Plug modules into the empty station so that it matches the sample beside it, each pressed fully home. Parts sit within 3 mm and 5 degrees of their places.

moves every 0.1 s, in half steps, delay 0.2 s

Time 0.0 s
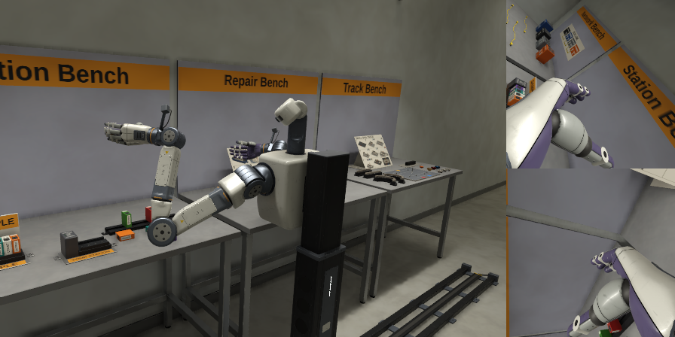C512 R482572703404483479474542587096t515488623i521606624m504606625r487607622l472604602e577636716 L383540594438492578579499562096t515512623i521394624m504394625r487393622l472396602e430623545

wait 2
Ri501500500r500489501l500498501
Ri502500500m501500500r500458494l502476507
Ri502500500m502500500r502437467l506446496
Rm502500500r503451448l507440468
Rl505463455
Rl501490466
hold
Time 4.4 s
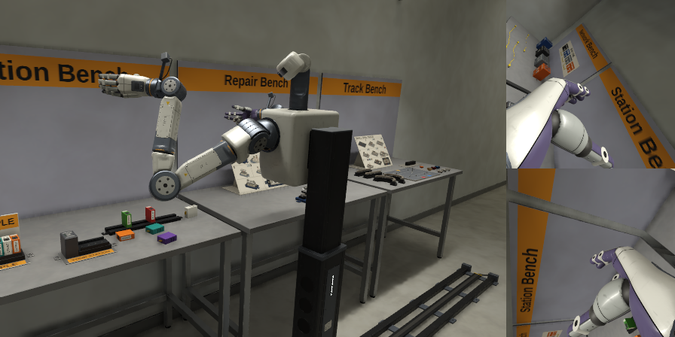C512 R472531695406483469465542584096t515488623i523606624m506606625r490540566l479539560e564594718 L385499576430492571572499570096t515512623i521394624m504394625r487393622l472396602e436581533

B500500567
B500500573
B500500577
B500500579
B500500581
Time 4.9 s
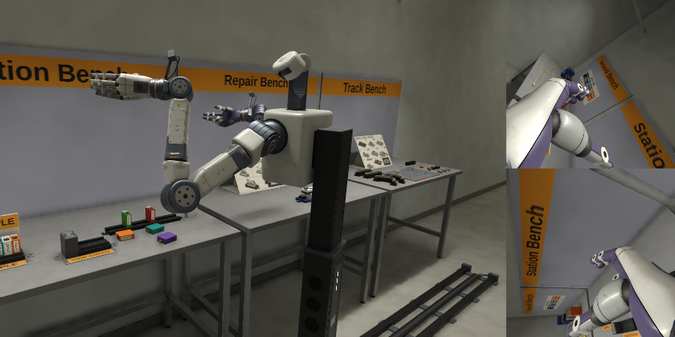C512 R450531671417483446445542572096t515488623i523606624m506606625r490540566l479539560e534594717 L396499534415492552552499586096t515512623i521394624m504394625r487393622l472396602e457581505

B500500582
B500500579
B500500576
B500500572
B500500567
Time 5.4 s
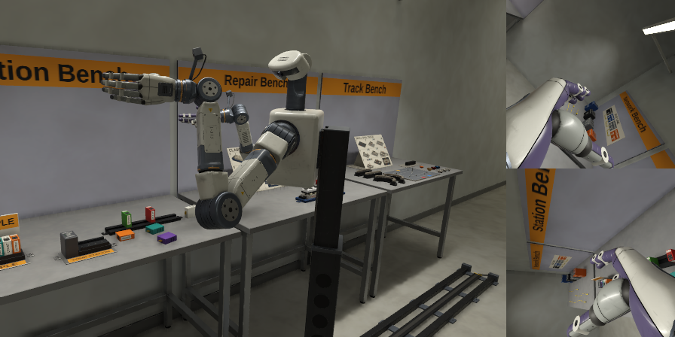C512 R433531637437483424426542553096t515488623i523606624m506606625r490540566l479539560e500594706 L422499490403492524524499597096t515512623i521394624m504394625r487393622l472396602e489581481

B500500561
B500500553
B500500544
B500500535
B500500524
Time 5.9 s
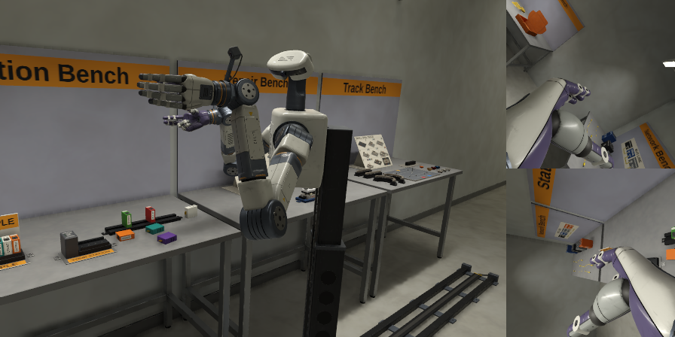C512 R428530610454483413417542536096t515488623i523606624m506606625r490540566l479539560e478594692 L448499465400492503503499600096t515512623i521394624m504394625r487393622l472396602e515581469

B500500514
hold
hold
hold
hold
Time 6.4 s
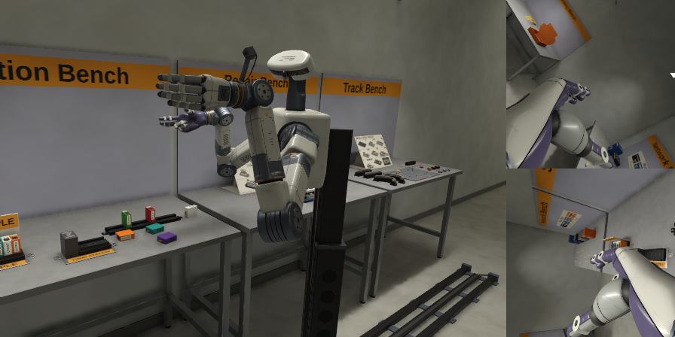C512 R428530604459483410415542532096t515488623i523606624m506606625r490540566l479539560e474594688 L455499460400492498498499600096t515512623i521394624m504394625r487393622l472396602e522581468

hold
R500500500502498509500t500503501i500496501m500496500
R500502503506496516500t500512501i500485501m500488500
R500506506510494526500m500488500
R499510511512494535500t500512500i501489500m500488500
R500514516513494539500t500511500i501489500m500488500
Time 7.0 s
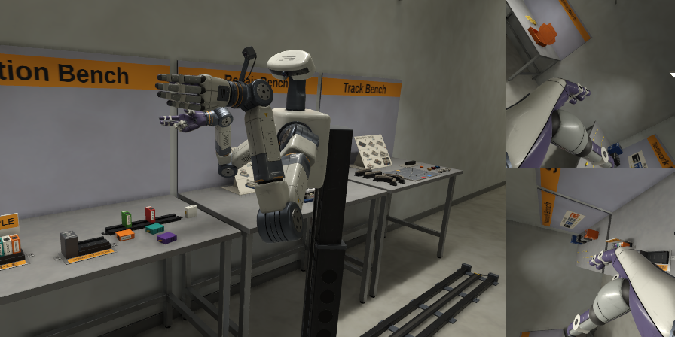C512 R428531605461483409412535531085t515496625i523594626m506598625r490540566l479539560e477595691 L455499460400492498498499600096t515512623i521394624m504394625r487393622l472396602e522581468

R500518518513494539500t500513500i500488500m500488500e563510559
R502520520514492541500t500513500i500490500m500488500
R501524523514492541500t500511499i499497499m500495499r500500499l500500499
R501524526514494541500t500502500i500498500m500496500l501500500
R502526527513494539500t500504500i500496500m500497500
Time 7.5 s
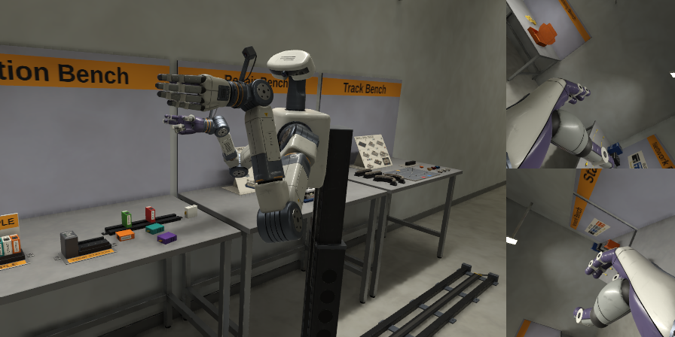C512 R428535608473483405404501528049t515514624i524578626m506579625r490540566l479539560e492597705 L455499460400492498498499600096t515512623i521394624m504394625r487393622l472396602e522581468

R502528527513494539500t501519497i499488499m500489498r500500498l500500498
R502530530514494541500t500508499i500497499m500496499r499500500l500500499
R502532533516496539500t500494500i500504500m500503500r500500501l500500501
R502532533516496539500t499488502i501507501
R503534534516494539500m500503501l500500501
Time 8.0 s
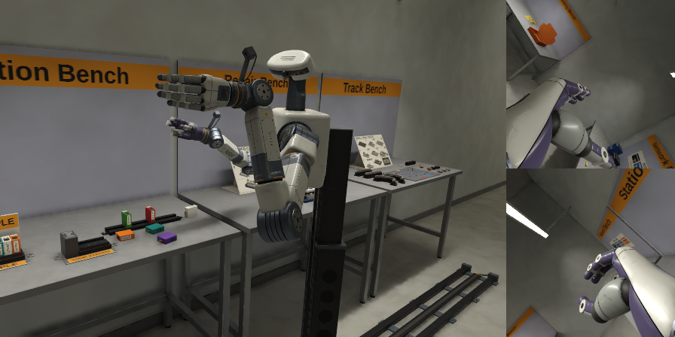C512 R429542615482488402409465521029t515528623i523571624m506572624r490540565l479539558e505595715 L455499460400492498498499600096t515512623i521394624m504394625r487393622l472396602e522581468

R503534534516494539500
R505536536515496538500
R505538536515496538500
R505540539516496539500e523506501
R505540539516496539500
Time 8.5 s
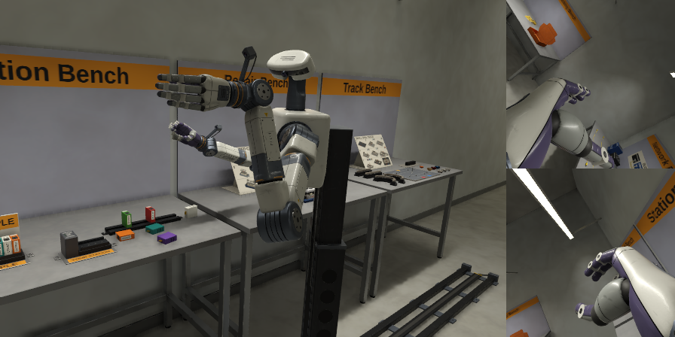C512 R430550623488496401423438512045t515517625i524577625m506576625r490540566l479539560e512594719 L455499460400492498498499600096t515512623i521394624m504394625r487393622l472396602e522581468

R504540541517496538500
R504542541517496538500
R506542543519498539500
R506546543519498539500
R507544544517498538500
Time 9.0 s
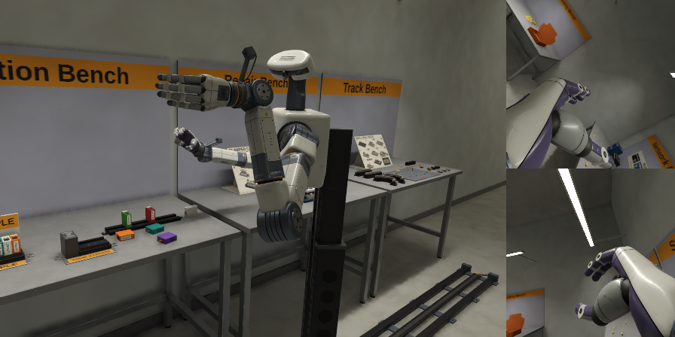C512 R431561634490509401450413497045t515517625i524577625m506576625r490540566l479539560e517594719 L455499460400492498498499600096t515512623i521394624m504394625r487393622l472396602e522581468

R506548546519496537500
R506548546520496538500
R507550547520498538500
R508552549520498538500
R508554549522498537500
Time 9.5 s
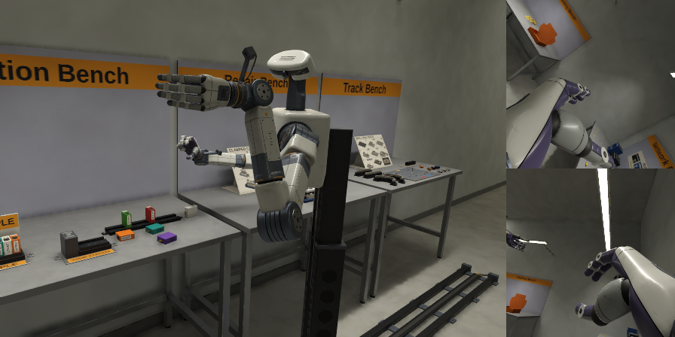C512 R433573645487521403481404482045t515517625i524577625m506576625r490540566l479539560e518594720 L455499460400492498498499600096t515512623i521394624m504394625r487393622l472396602e522581468

R507554550523498536500
R507554550523498536500
R508556552523496536500
R509558553523496536500e498498501
R508560554523496536500e498498501
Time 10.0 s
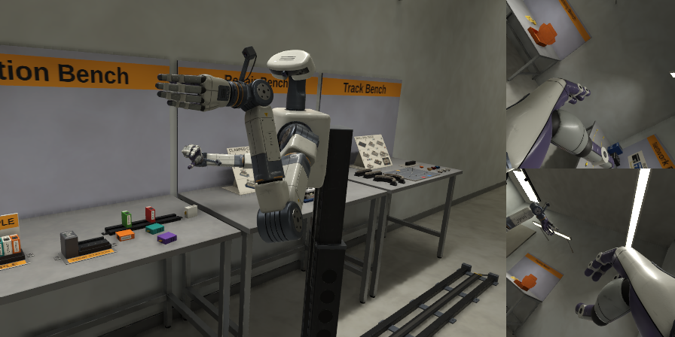C512 R435587658479533408511407464045t515517625i524577625m506576625r490540566l479539560e518593721 L455499460400492498498499600096t515512623i521394624m504394625r487393622l472396602e522581468

R508562554525498534500e500496503
R506562556528498534500
R508564554526496533500
R508566554526494533500
R508568554528494532500
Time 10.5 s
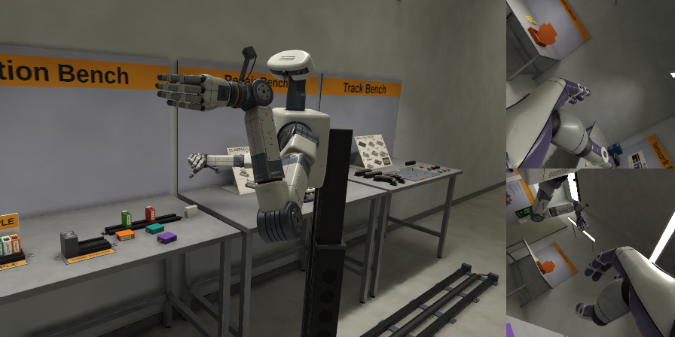C512 R437603672469544416538425446045t515517625i524577625m506576625r490540566l479539560e518591722 L455499460400492498498499600096t515512623i521394624m504394625r487393622l472396602e522581468

R508568554529494533500
R508570554531494532500
R506570553529492530500
R505568549529492530500
R504566544529490530500
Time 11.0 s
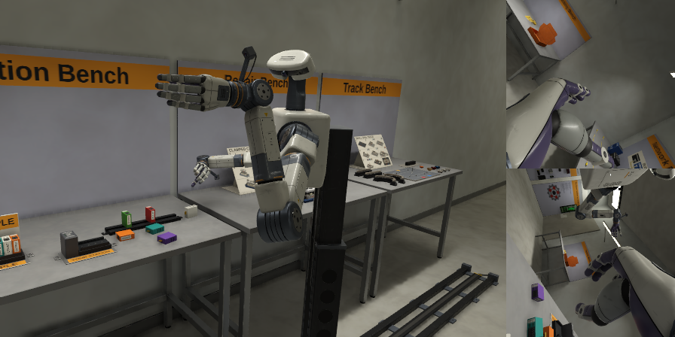C512 R438620686459553426558452434045t515517625i524577625m506576625r490540566l479539560e517590723 L455499460400492498498499600096t515512623i521394624m504394625r487393622l472396602e522581468

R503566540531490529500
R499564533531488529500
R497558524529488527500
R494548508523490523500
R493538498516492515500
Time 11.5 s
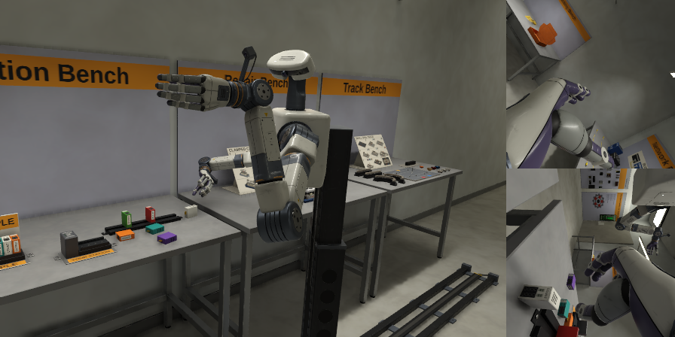C512 R439637696451559436573486433045t515517625i524577625m506576625r490540566l479539560e517589723 L455499460400492498498499600096t515512623i521394624m504394625r487393622l472396602e522581468

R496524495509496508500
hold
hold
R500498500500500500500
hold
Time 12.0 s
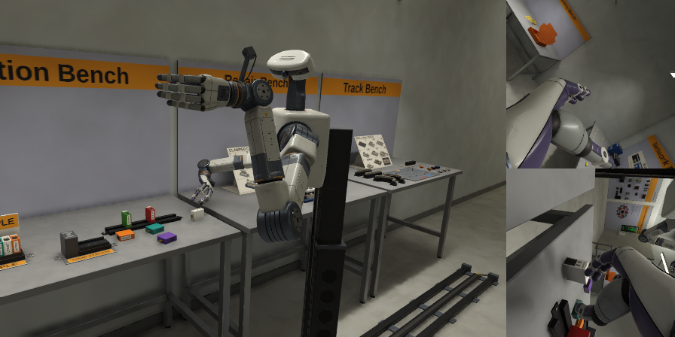C512 R438643696448561439576500435045t515517625i524577625m506576625r490540566l479539560e516590723 L455499460400492498498499600096t515512623i521394624m504394625r487393622l472396602e522581468

hold
R506488495
R512474489e522494510
R524462482
R533458477
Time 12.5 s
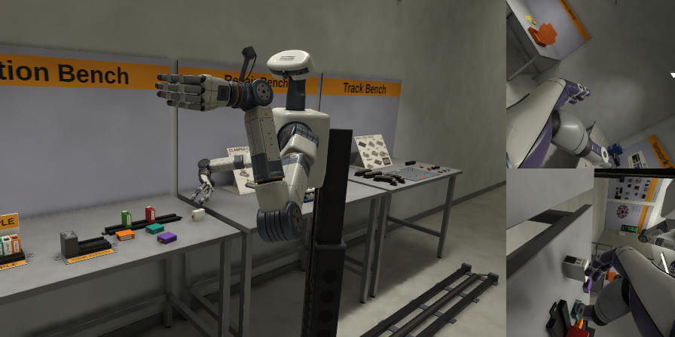C512 R438641695449561439576500435045t515517625i524577625m506576625r490540566l479539560e518589724 L454499460400493498498499600096t515512623i521394624m504394625r487393622l472396602e522581468

R539472469
R538492464500502500500
R529518464
R519534470
R507544475
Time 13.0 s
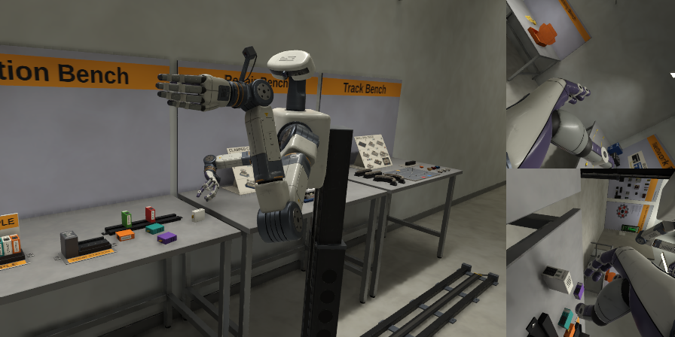C512 R446636689448561440576500435045t515517625i524577625m506576625r490540566l479539560e527586727 L455498460400492498498499600096t515512623i521394624m504394625r487393622l472396602e522581468

R500544479
R493542483
R491542484
R488540486
R488538486
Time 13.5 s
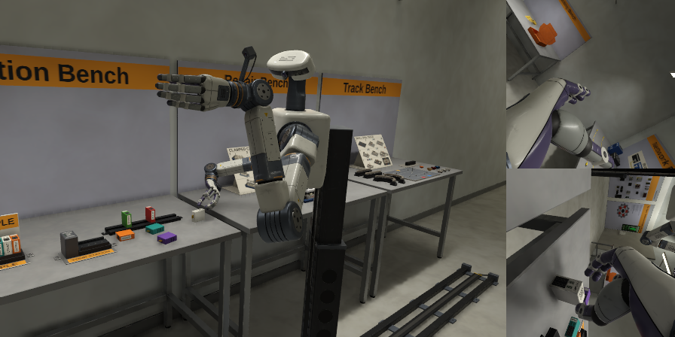C512 R447647682448561440576500435045t515517625i524577625m506576625r490540566l479539560e527592723 L455499460400492498498499600096t515512623i521394624m504394625r487393622l472396602e522581468

R491530489
R493522492t500507500i500495500m500495500
R496514495
R496508495t500507500i500495500m500495500
Rt500505500i500494500m500495500
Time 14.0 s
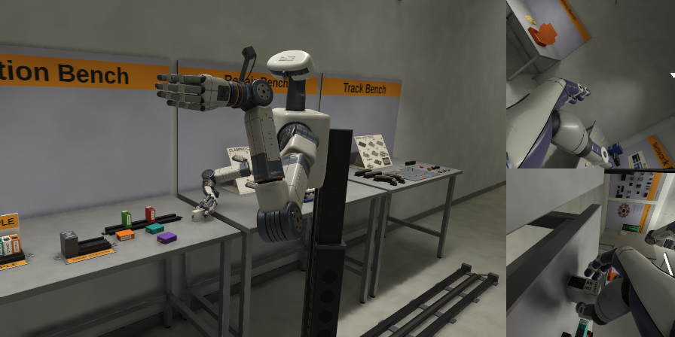C512 R445654680448561440576500435038t515520625i524574626m506574625r490540566l479539560e525595720 L455499460400493498498499600096t515512623i521394624m504394625r487393622l472396602e522581468

Rt500505500i500495500m500495500
Rt500505500i500494500m500495500
Rt500505500i500494500m500495500
Rt500505500i500494500m500495500
R501492502t501508498i499496499m500497499
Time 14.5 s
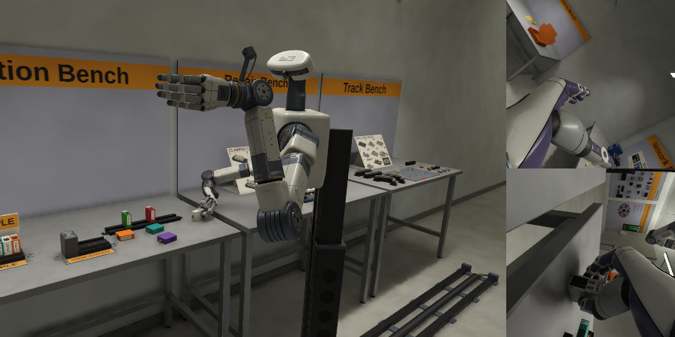C512 R444655680448561440576500435023t515528625i524566626m506566625r490540566l479539560e524596719 L455499460400492498498499600096t515512623i521394624m504394625r487393622l472396602e522581468

R500480500t503525491i498489496m500490496r500500498l500500498
R498460501497504497500t505540481i497481492m499483491r500500497l501500497
R495440504495510491500t506542478i497478491m499480490r500500497e512482514
R494432508492516485500t505542478i496476490m499478489r500500497l501501497
R494438508491520478500r500500497
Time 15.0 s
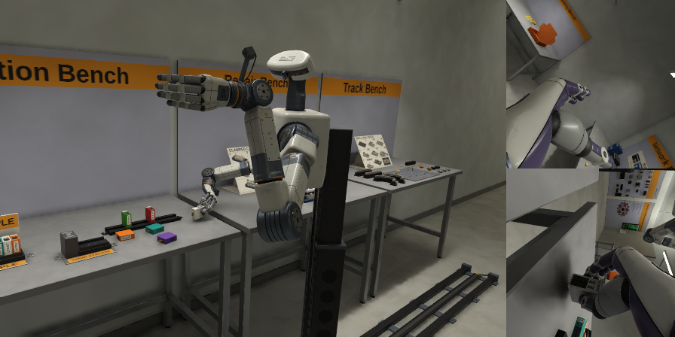C512 R444648680448561441573497432018t515531624i525564626m506564625r490540563l479539557e526593722 L455499460400492498498499600096t515512623i521394624m504394625r487393622l472396602e522581468

R491446508490524477500r500500497l500500498
R488452511489526475500r500500497l500500498
R486458512489526475500
R488462513490524474500t506542477r500501497l500501498
R486464515490524474500
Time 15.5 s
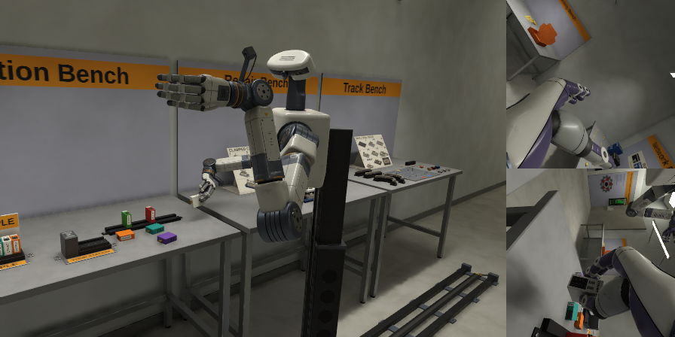C512 R442634683449567446556478420018t515531625i523563625m510564625r491540559l479540554e528588725 L455499460400492498498499600096t515512623i521394624m504394625r487393622l472396602e522581468

R485466516489526475500
R482466519490526477500t507542477r499501499l500501498
R479466521490526477500
R476466524491524478500
R476470524491520481500i497477491m495478489r500502499
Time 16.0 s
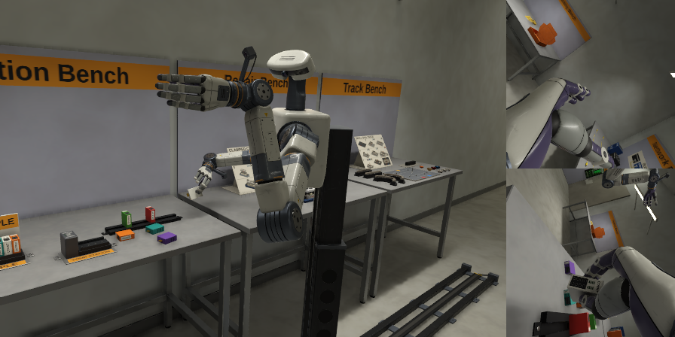C512 R438627687453573450534463414018t515531624i523563625m510564625r490541557l478541551e528585727 L455499460400492498498499600096t515512623i521394624m504394625r487393622l472396602e522581468

R482478519494514487500
hold
Ri497476490m505482491
Rt502543477m506485492
hold
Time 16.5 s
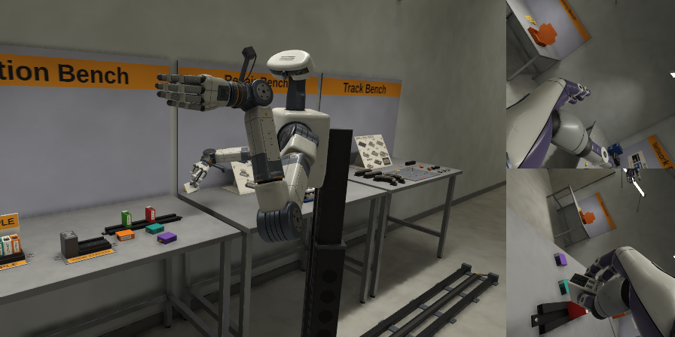C512 R434622691455576452518455412017t519531624i524564626m501561624r490543556l478542551e527582729 L455499460400492498498499600096t515512623i521394624m504394625r487393622l472396602e522581468

Rt500542477m501482490
B500500506
B501500516
B501501529
Rt503542478m502479490 B501502540
